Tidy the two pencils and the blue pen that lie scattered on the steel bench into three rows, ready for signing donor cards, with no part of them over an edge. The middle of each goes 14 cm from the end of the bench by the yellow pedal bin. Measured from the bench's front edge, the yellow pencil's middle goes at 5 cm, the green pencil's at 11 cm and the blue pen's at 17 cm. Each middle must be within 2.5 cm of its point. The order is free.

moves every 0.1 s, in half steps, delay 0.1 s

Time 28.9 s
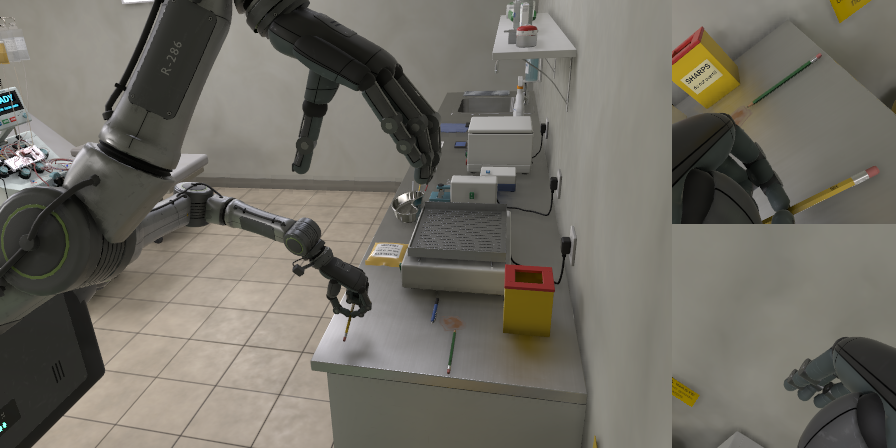C523 R509545397500600500596500473114t518487647i525624648m505625649r485625645l467623622e433555380 L498699561500600501402500521000t521454627i522436630m508446574r488449567l474450561e398630602

L483554504
L493540500t501496499i501504498
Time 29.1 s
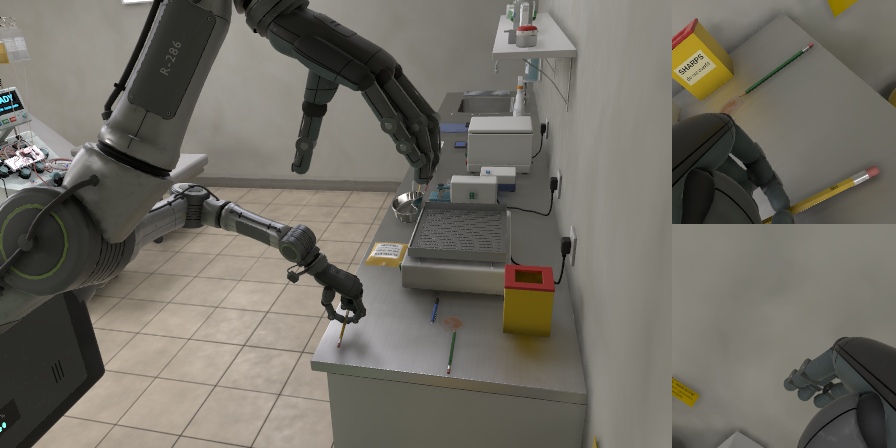C523 R509545397500600500596500473114t518487647i525624648m505625649r485625645l467623622e433555381 L496705561500600500402500522000t521454627i522436630m508446574r488449567l474450561e395631602

L497522498t500499500i500501500
L497510498t500501500i500499500
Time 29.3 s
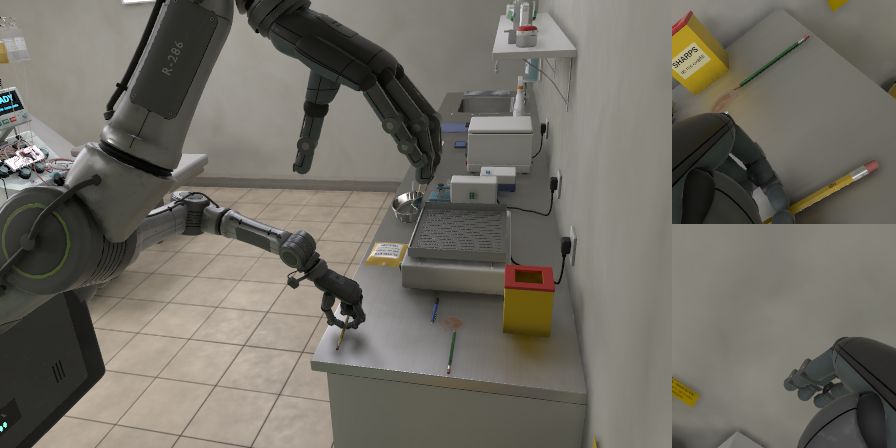C523 R509545397500600500596500473114t518487647i525624648m505625649r485625645l467623622e432555381 L495708561500600500402500521000t521454628i522436630m508446574r488449567l474450561e394636602

hold
Lt500501499i500499499
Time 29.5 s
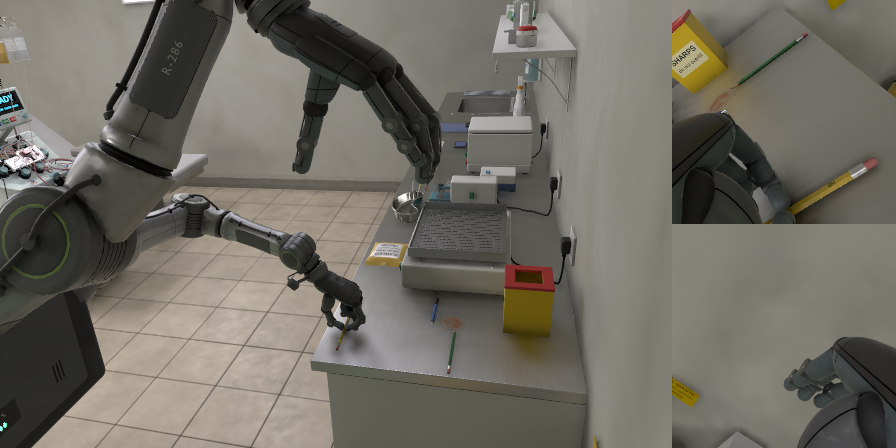C523 R509545397500600500596500473114t518487647i525624648m505625649r485625645l467623622e433555381 L495709561500600500402500521000t521455628i522435630m508446574r488449567l474450561e394638602

Lt500502500i500498500
Lt500505500i499494500m500501502r500501502l500501502
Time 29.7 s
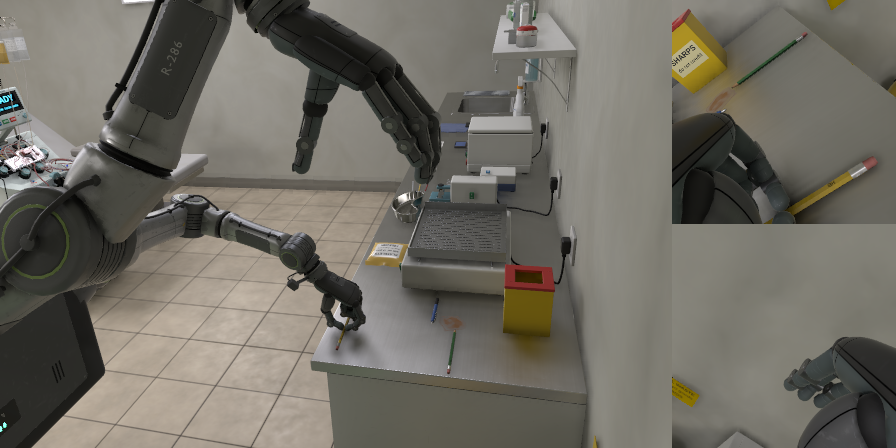C523 R509545397500600500596500473114t518487647i525624648m505625649r485625645l467623622e433555381 L495709561500600500402500521000t521455627i522435629m508446574r488449567l474450561e393638601

Lt500507500i499493500m500501506r500502505l500500504
Lt500505500i499494500m500501507r500501504l500501504
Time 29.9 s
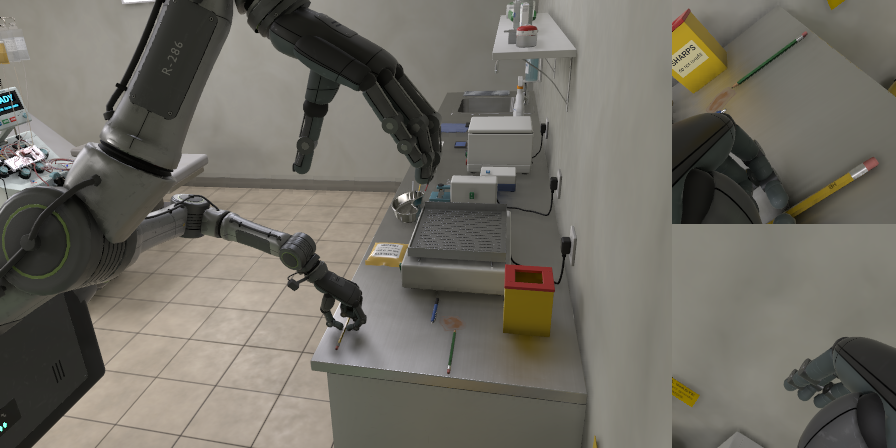C523 R509545397500600500596500473114t518487647i525624648m505625649r485625645l467623622e433555381 L495709561500600500402500521002t521458628i522431630m508447576r488450568l474451562e393638601

Lm500500507r500502507l501503504
Lm500500507l501502504
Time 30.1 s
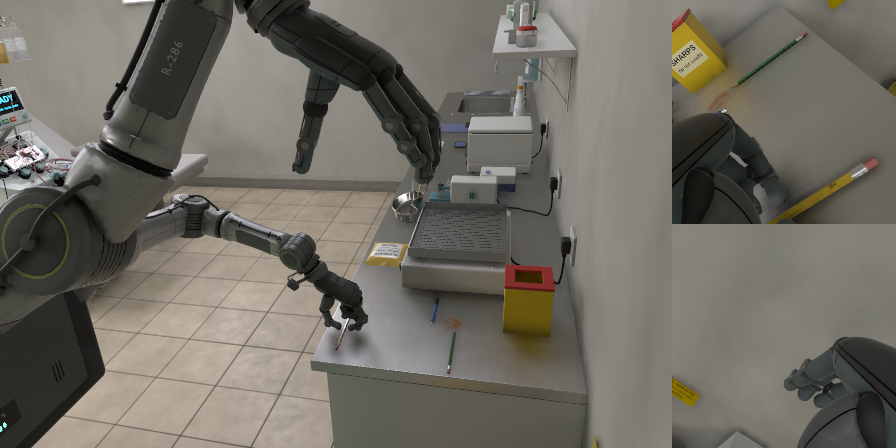C523 R509545397500600500596500473114t518487647i525624648m505625649r485625645l467623622e433555381 L495709561500600500402500521007t521462627i521427630m508447581r488451571l474451565e393638601

Lm500500503r500501506l500500503
Lm499500503r500500503l500500503
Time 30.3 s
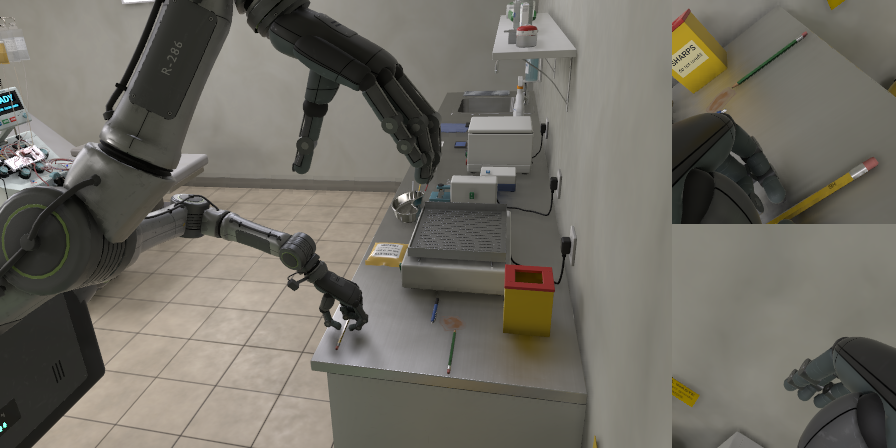C523 R509545397500600500596500473114t518487647i525624648m505625649r485625645l467623622e433555381 L495709561500600500402500521007t520462628i521426630m508448585r488452576l474453568e394638601

L498496499t500501501i500499500r500500502
L498484499m500500502
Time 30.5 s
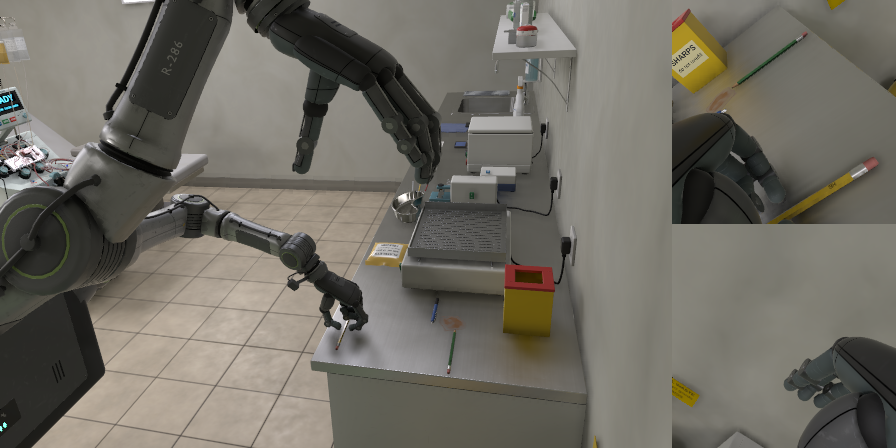C523 R509545397500600500596500473114t518487647i525624648m505625649r485625645l467623622e433555381 L495709561500600500402500521008t520462628i521426630m507448586r488452578l474453569e394638601

L507468500t500501500m500500502l501500501
L532456509
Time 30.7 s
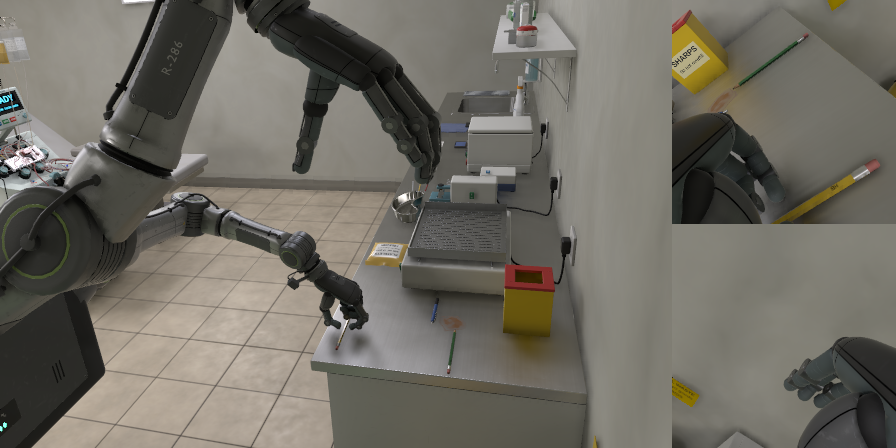C523 R509545397500600500596500473114t518487647i525624648m505625649r485625645l467623622e433555381 L495708562500600500402500521009t520463628i521425630m507448587r488452578l474453570e394637602

L562454518
L590468526500502500500
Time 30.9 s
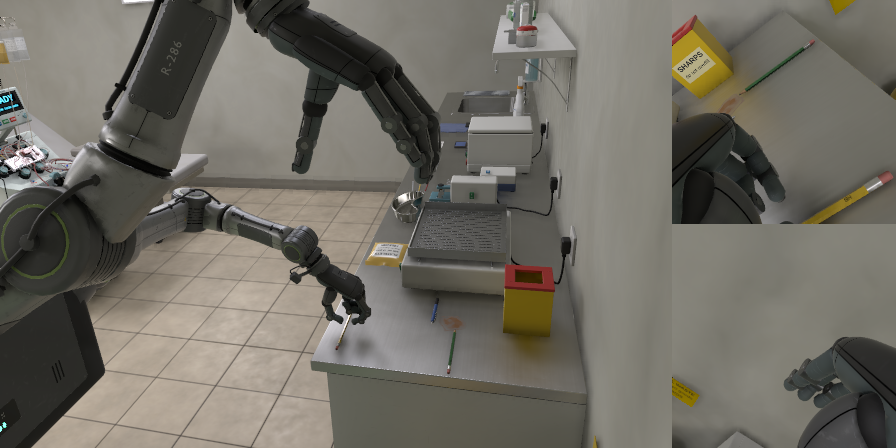C523 R509544397500600500596500473114t518487647i525624648m505625649r485625645l467623622e433555381 L498703562500600500402500522009t520463628i521425630m507448588r488452578l475453570e395634602

L606486531500504500500
L613498531500504500500
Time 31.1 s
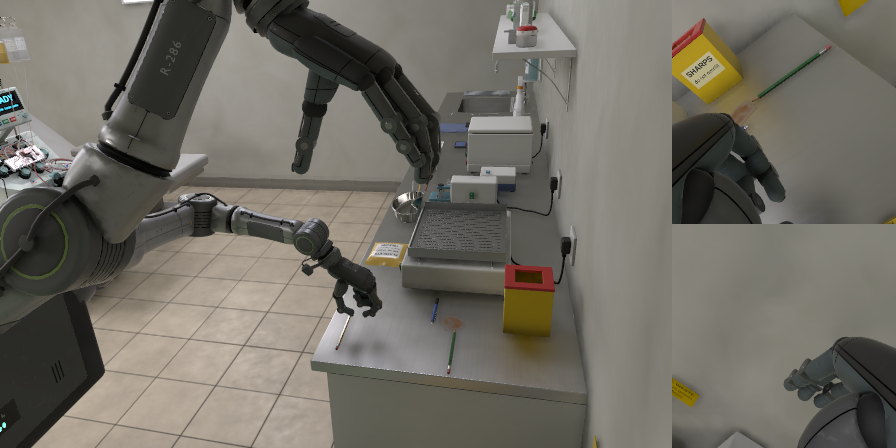C523 R509545397500600500596500473114t518487647i525624648m505625649r485625645l467623622e433555381 L507701565500600500402500522009t520463628i521425630m507448588r488452579l475453570e400637600

L615502532500504500500
L615502532501504498500
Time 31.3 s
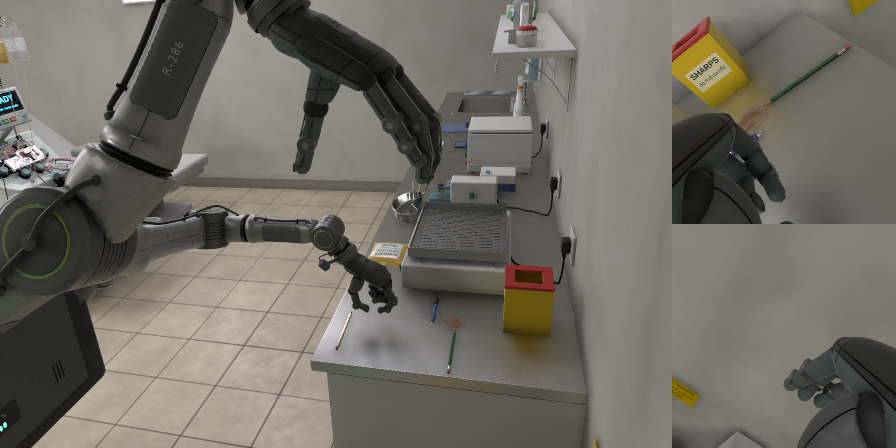C523 R509545397500600500596500473114t518487647i525624648m505625649r485625645l467623622e433555381 L517701568499600500403499523009t520463628i521425630m507448588r488452579l475453570e408646596

L613504531501506498500
L609504530
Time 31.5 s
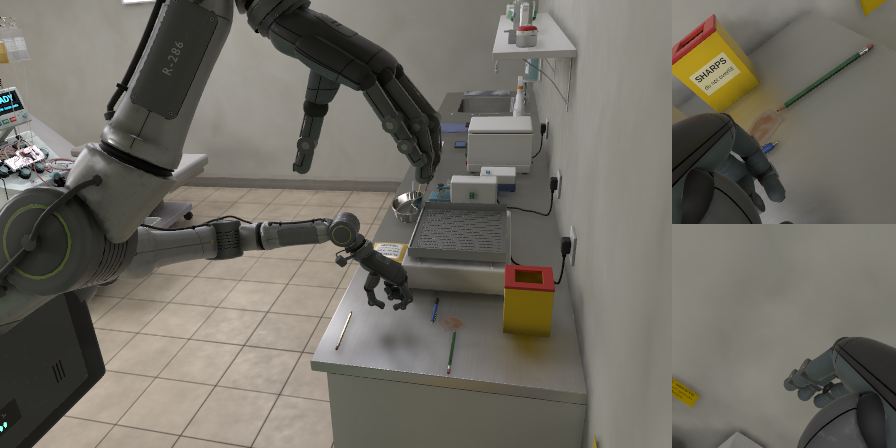C523 R509545397500600500596500473114t518487647i525624648m505625649r485625645l467623622e433555381 L527701571499600499403499525009t520463628i521425630m507448588r488452579l475453570e417652590

L602504529503504499500
L595504526504502498500
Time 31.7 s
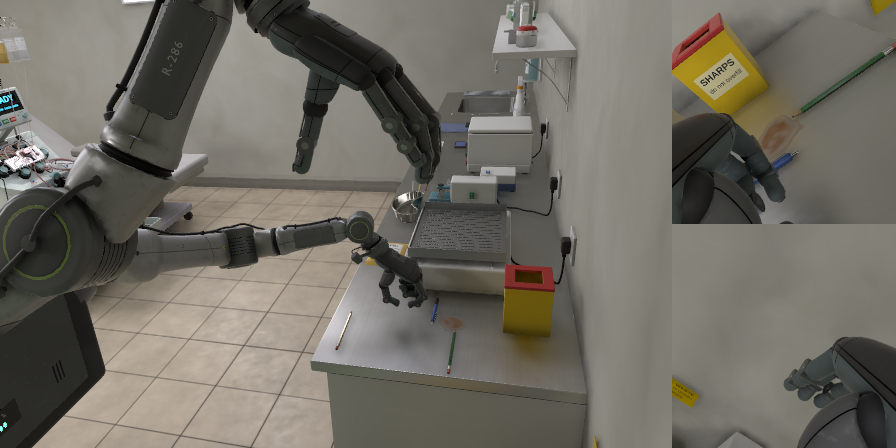C523 R509545397500600500596500473114t518487647i525624648m505625649r485625645l467623622e433555380 L537701574499600499404499527009t520463628i521425630m507448588r488452579l475453570e427655583

L584504524504502498500
L574502521504502498500
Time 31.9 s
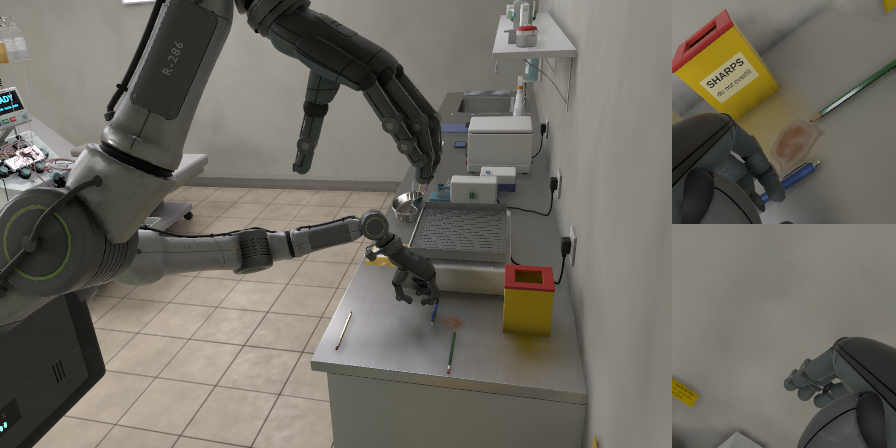C523 R509545397500600500596500473114t518487647i525624648m505625649r485625645l467623622e433555380 L545702576499600499404499528009t520463628i521425630m507448588r488452579l475453570e437655576

L561502519
L548502514
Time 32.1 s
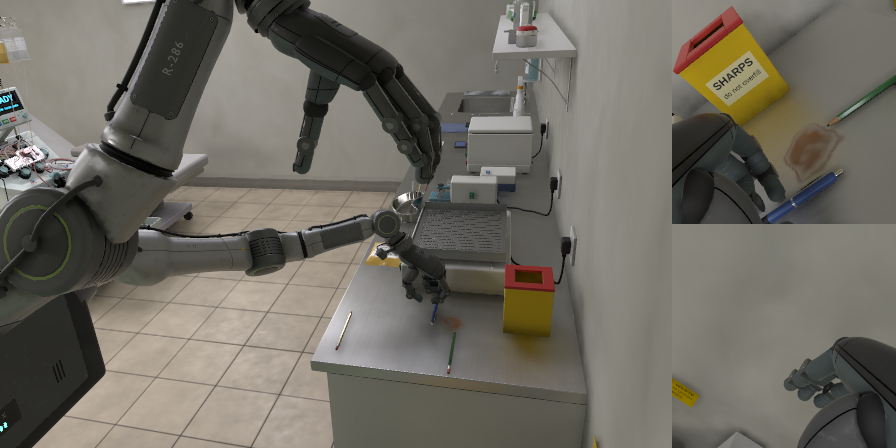C523 R509545397500600500596500473114t518487647i525624648m505625649r485625645l467623622e433555380 L552702578499600499404499529009t520463628i521425630m507448588r488452579l475453570e445653569

L527502510
hold
